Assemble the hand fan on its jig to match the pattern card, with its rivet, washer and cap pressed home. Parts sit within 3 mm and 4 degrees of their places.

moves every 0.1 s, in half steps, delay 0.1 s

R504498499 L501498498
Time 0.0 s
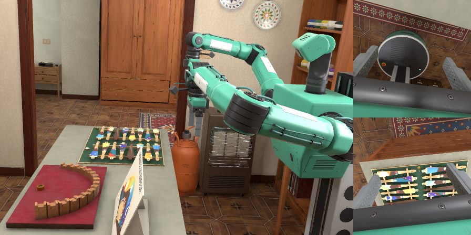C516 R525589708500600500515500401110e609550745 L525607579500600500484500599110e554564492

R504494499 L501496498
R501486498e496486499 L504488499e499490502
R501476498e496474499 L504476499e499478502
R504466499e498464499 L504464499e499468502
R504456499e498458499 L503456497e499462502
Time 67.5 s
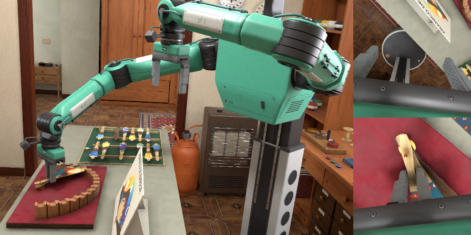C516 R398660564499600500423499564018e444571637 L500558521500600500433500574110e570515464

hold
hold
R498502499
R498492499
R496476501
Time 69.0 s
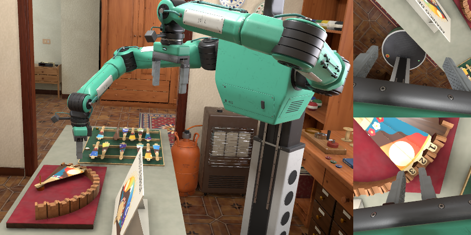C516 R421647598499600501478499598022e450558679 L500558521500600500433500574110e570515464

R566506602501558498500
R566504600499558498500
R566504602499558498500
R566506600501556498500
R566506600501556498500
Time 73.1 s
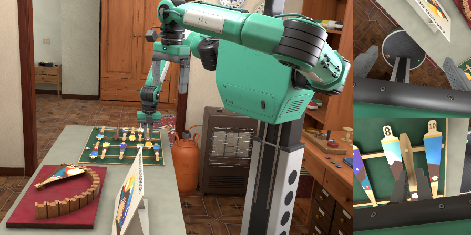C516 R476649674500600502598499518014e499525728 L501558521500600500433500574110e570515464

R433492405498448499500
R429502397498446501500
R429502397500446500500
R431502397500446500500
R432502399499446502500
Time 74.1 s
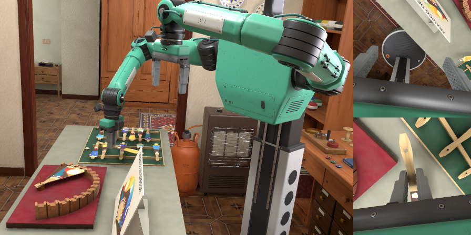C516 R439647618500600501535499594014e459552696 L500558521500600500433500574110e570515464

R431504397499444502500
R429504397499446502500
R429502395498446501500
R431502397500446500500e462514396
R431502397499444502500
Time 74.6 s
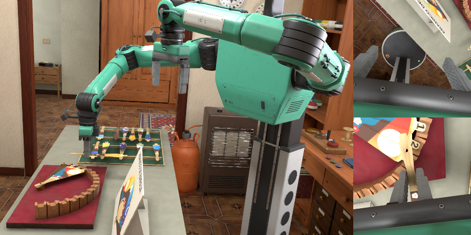C516 R421647589500600501483499599014e446559668 L500558521500600500433500574110e570515464

R430504399499446502500
R433506403499448502500
R444512420499458502500
R456518442501468502500
R474526466501480502500
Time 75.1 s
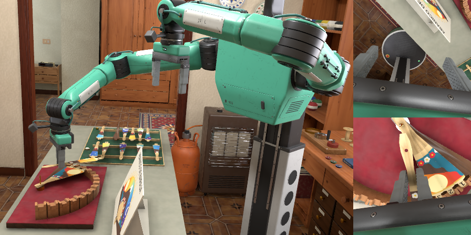C516 R404648564500600500440499580014e442564641 L500558520500600500433500574110e570515464

R488532489
R494524500
hold
hold
hold
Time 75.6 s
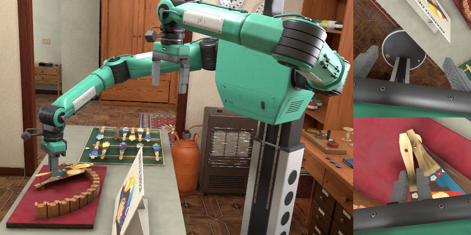C516 R402652561499600501436499577014e443566638 L500558521500600500433500574110e570515465

R491506507
R485508515
R487506512
R491506507
R495508504
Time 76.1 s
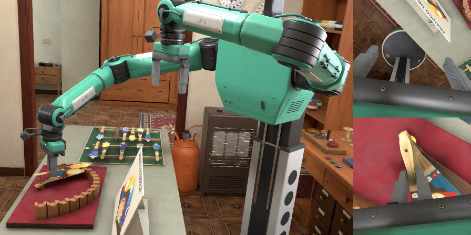C516 R400652563499600501436499577014e443566639 L500558521500600500433500574110e570515465

R496512501
R496514501
R496514501
hold
R498506501
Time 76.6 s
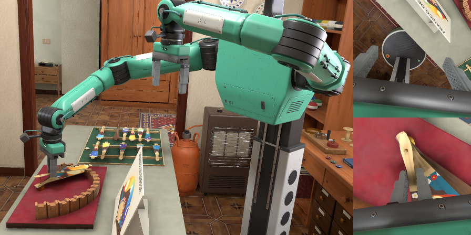C516 R400655563499600501436499577014e443567639 L500558521500600500433500574110e570515464

hold
hold
R498514499
R498524501
R496526501
R496526501
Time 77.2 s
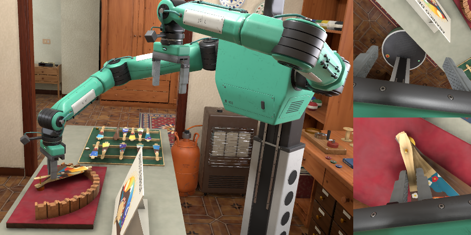C516 R400657563499600500436499577014e443569638 L500558521500600500433500574110e570515465

hold
R498508501500500500510
R496504501500500500508
hold
hold
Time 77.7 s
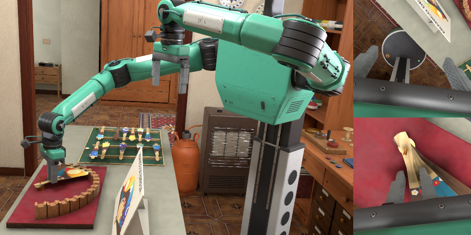C516 R400660564499600501436499577022e444570637 L500558521500600500433500574110e570515465

R498502499
R498490499
R498474501
R499454504
R499444513499504498500
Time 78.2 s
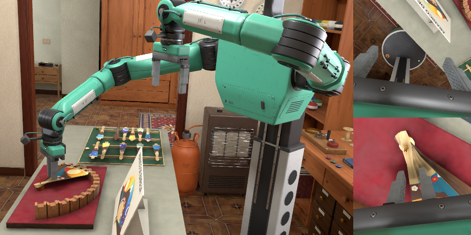C516 R400653564498600501436499577022e443567640 L500558521500600500433500574110e570515465

R507460538499514498500
R516482564500522500500e499472569
R524496591499530498500
R529502608499538498500
R531504618499542498500
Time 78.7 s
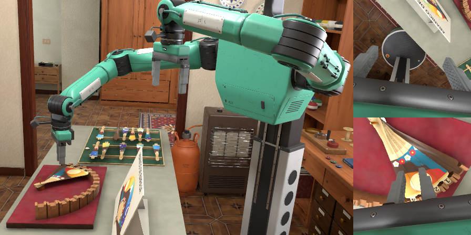C516 R406647583498600500456499590022e444560662 L500558521500600500433500574110e570515464

R531506618499542498500
R531504616501540498500
R531504616501540498500
R531504616499540498500
R531506618499540498500
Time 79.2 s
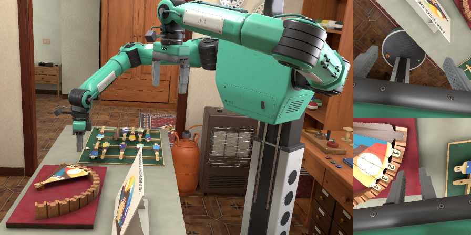C516 R415647616499600500494500600022e455554690 L500558521500600500433500574110e570515464

R530504614499540498500
R531504618501542498500
R531504616501540498500
R531504616499540498500
R530504614500540500500
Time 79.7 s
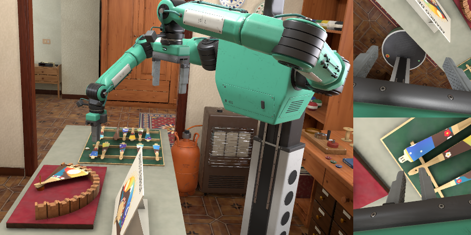C516 R425647649500600500533500594022e472543711 L500558521500600500433500574110e570515464

R531504616500540500500e568458558
R530504614499540498500
R528504615499540498500
R531506616501540498500
R531504616500540500500e568462535
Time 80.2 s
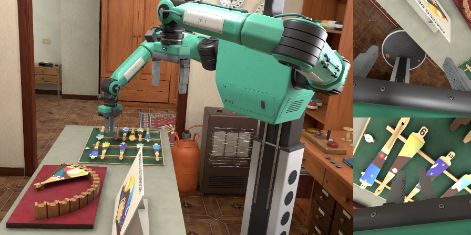C516 R435647681500600501567500575022e489532723 L500558521500600500433500574110e570515464

R529504618500540500500e569464532
R529504618500540500500e563466526
R531504618501540498500e560470522
R529504618501540498500e558478521
R528504615500540500500e555480518
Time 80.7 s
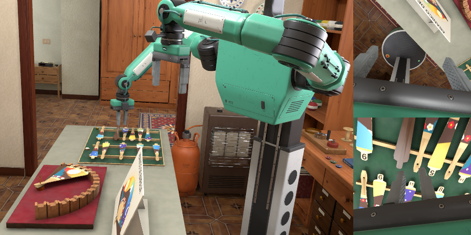C516 R444647714500600501590499543022e504526730 L500558521500600500433500574110e570515464

R531506616500540500500e550486515
R530512612500538500500e546496514
R525524597500534500500e528508511
R517548568502524499500e504522505
R508566541502514499500e488534501
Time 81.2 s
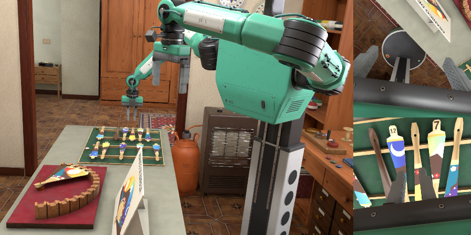C516 R452652741500600500599500512022e511528733 L500558521500600500433500574110e570515464

R501558516e483528499
R499540504e489516499
R498522501
hold
hold
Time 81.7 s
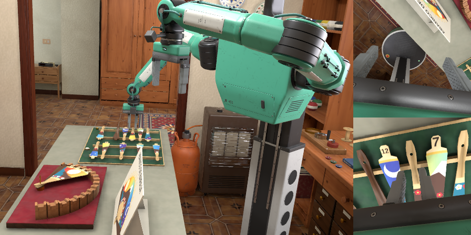C516 R453661743500600501600500509022e507534732 L500558521500600500433500574110e570515464

hold
R501514489499502498500
R505524482
R504530486
R500530494
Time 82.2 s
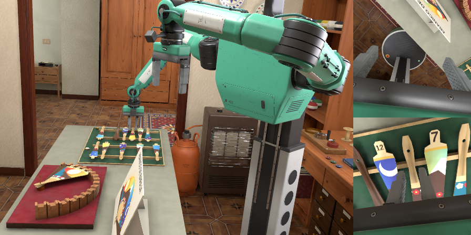C516 R454665740501600501600499509022e504535731 L500558521500600500433500574110e570515464

R499520496
R498508501500500500477
R499504502
hold
hold
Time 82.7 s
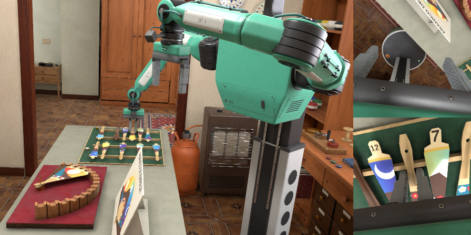C516 R454667740501600501600499509014e503536731 L500558521500600500433500574110e570515464

R496502501
R496488501
R498470501e532474510
R497442497500498500500e545460512
R494420487500494500500e551446511
R487426460500486500500e541446505
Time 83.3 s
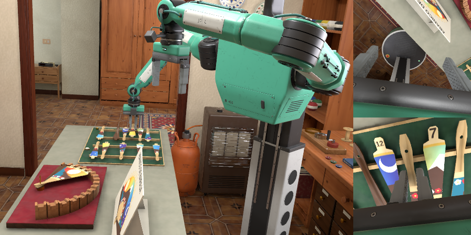C516 R454657739500600501600499510014e510528732 L500558521500600500433500574110e570515464

R478446429500478500500
R468474401499470498500
R463494384499464498500e472492489
R463504377500462500500e466508489
R464504379498460501500e463510488
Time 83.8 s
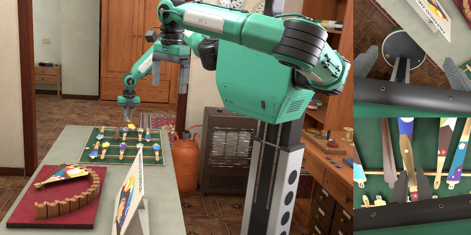C516 R447646715500600502593499536014e504524730 L500558520500600500433500574110e570515464

R464502379498460501500e458516485
R464502379500462500500e453522482
R464504379500462500500e448528477
R463504377500462500500e447532475
R464504379500462500500
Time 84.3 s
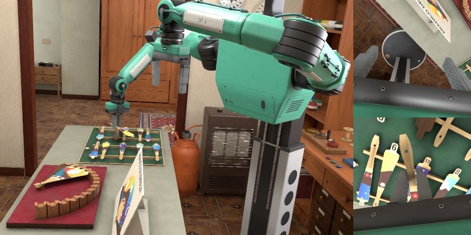C516 R437646681500600501574499568014e488532723 L500558521500600500433500574110e570515464

R464502379498462501500
R464502379498462501500
R464502379500460500500
R463504377500460500500
R461504378500462500500
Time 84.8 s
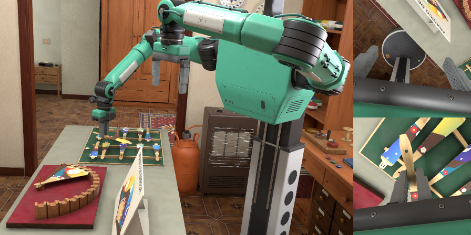C516 R428646647500600501543500590014e470544709 L500558521500600500433500574110e570515464

R462502380500462500500
R464502379500462500500e441536423
R464504379501462502500
R461502378501462502500
R464504381500462500500
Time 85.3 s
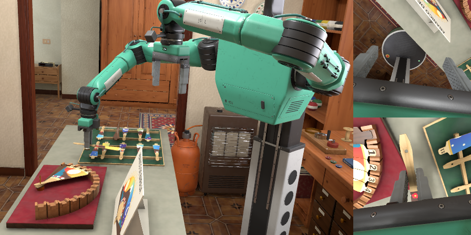C516 R418646613499600501507499600014e453556686 L500558521500600500433500574110e570515464

R464504379498462501500
R464502379499462502500
R464502379501462502500e469518390
R462504380500462500500e472510381
R463504384500462500500e481508383
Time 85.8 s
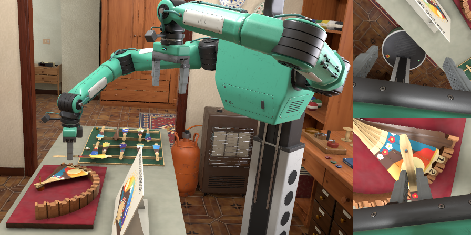C516 R408646579499600501470499596014e443562655 L500558521500600500433500574110e570515464

R471512404501470502500e494516404
R477520427499478502500e499516423
R485530463499488502500
R490530488
R496522499500498500500
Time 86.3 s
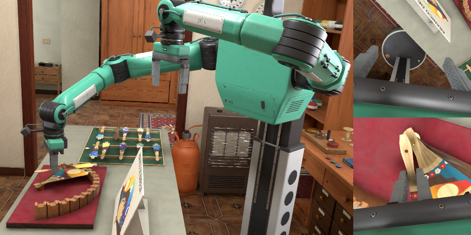C516 R402650559498600501451498587014e443567637 L500558520500600500433500574110e570515464

hold
hold
hold
R492506509
R488508516
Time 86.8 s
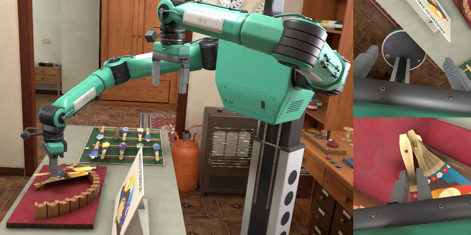C516 R402652559498600501450498586014e443567637 L500558521500600500433500574110e570515464

R489508513
R492508509
R495510504
R498512499
R498514499
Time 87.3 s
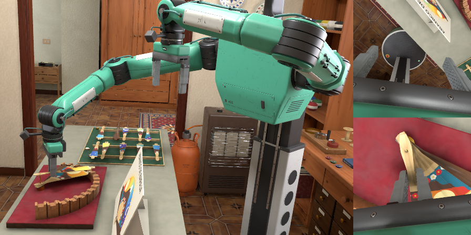C516 R401653562498600501450499587014e443568638 L500558521500600500433500574110e570515464

R498514501
hold
hold
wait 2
R496512499
R496520501
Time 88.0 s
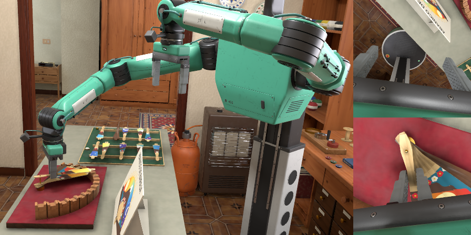C516 R401655562498600501450498587014e443569637 L500558521500600500433500574110e570515464

R496524501
R496524501
hold
R498508501500500500510
R496504499500500500508
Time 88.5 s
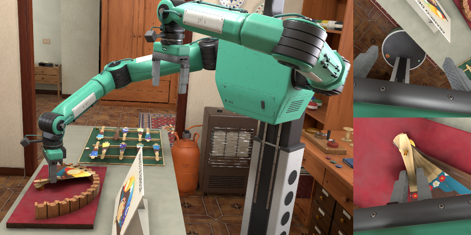C516 R401659562498600501450499586014e444571637 L500558521500600500433500574110e570515464

hold
hold
R498502501
R498490501
R498474501
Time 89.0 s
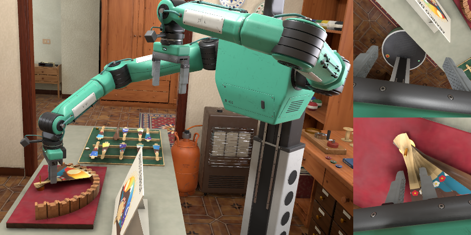C516 R401658562498600501450498586022e444570637 L500558521500600500433500574110e570515464

R499456504
R502446514502496499500
R511460538501484498500
R521484567499474498500
R529498594499466498500
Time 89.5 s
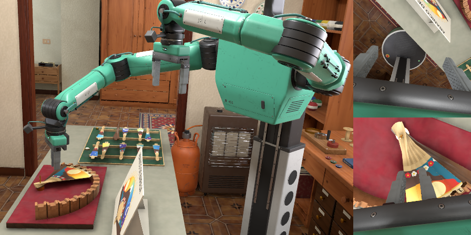C516 R404647570498600501441498580022e443564649 L500558520500600500433500574110e570515464

R536502611501458498500
R539504616501456498500
R539506614499456498500
R539506614499456498500
R539506614501456498500
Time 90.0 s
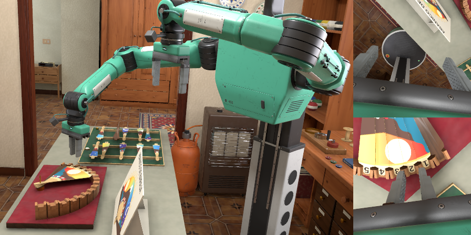C516 R415647601499600501413499550022e450558680 L500558521500600500433500574110e570515464

R537504614501458498500
R537504616501456498500
R539504616499456498500
R538508612499458498500
R533518601499462498500
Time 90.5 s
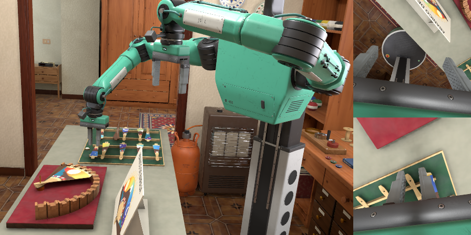C516 R427647633500600501401500510022e465548704 L500558521500600500433500574110e570515464

R530532589501466498500
R517554560501478498500
R507572531499488498500
R499562511
R497542505
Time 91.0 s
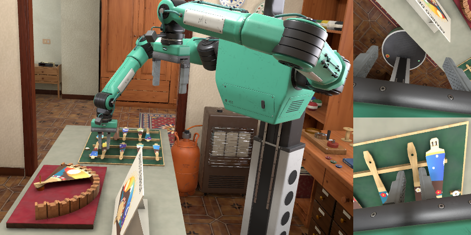C516 R432660648501600501400501491022e468547708 L500558521500600500433500574110e570515464

R498522501
hold
hold
hold
hold
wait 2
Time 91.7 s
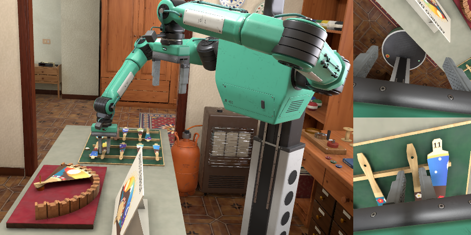C516 R432663648501600501400501491022e467548707 L500558521500600500433500574110e570515464

R498502499
hold
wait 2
R492508515
R489514526
R491522521
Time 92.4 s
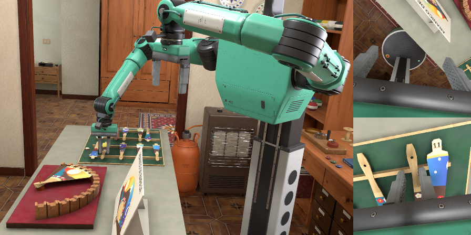C516 R431663650501600501400501491022e468548707 L500558521500600500433500574110e570515464

R494528510
R495520505
R496508501500500500477
hold
R498504501
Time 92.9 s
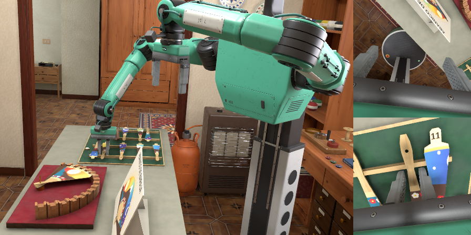C516 R430667652501600501400501491014e467549706 L500558521500600500433500574110e570515464

hold
R498502501
R498490501
R496472499
R495442497
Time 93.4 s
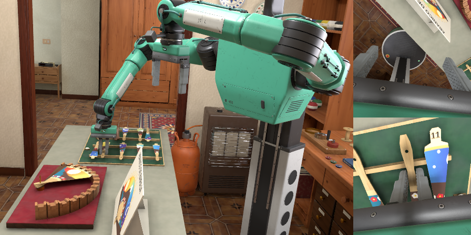C516 R430664652501600501400501491014e468547708 L500558521500600500433500574110e570515464

R495420491500504500500
R489426468502514499500
R480444437502524499500
R470470409500536500500
R464492389500544500500e446532442
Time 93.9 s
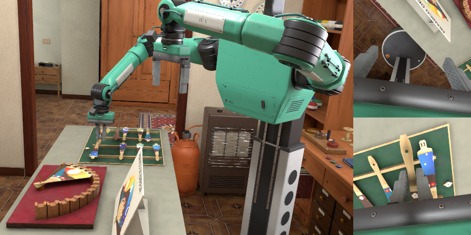C516 R427646639500600501400500510014e467546707 L500558521500600500433500574110e570515464

R462500380500546500500e439532424
R459500379501546502500
R464504381501548502500
R464504381501548502500
R462504382498546501500
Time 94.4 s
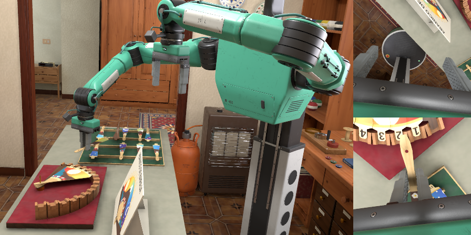C516 R417646605500600502415499553014e451556683 L500558521500600500433500574110e570515464

R462504382498546501500e461522399
R462502380499548502500
R462502382501546502500
R463504384501546502500
R464506389499544502500
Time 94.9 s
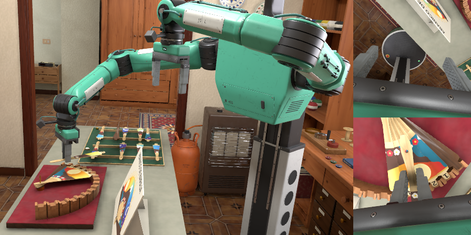C516 R407646572499600502447498584014e443563652 L500558521500600500433500574110e570515464

R470514409499536502500
R478522436499526502500
R486528466499514502500
R493532490
R496524501500500500500
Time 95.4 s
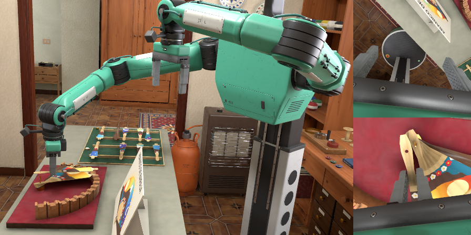C516 R403651557498600501465498594014e443568635 L500558521500600500433500574110e570515464

hold
hold
hold
hold
R494506508
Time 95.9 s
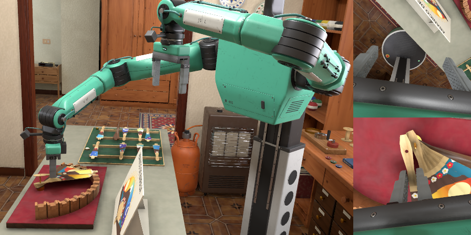C516 R403652557498600501465498594014e443568635 L500558521500600500433500574110e570515464

R490508515
R492508515498502499500
R494506508
R495508504500500500500
R496512501
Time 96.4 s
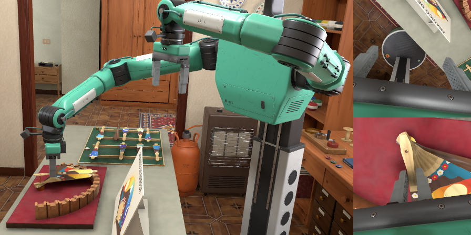C516 R402653560498600500466499594014e443569637 L500558521500600500433500574110e570515464

R496514501
R496514501
hold
hold
hold
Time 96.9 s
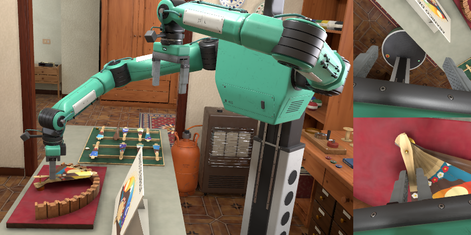C516 R401655560498600501466499594014e444570637 L500558521500600500433500574110e570515464

R498512499
R498520499
R498522501
R496520501
R496514499
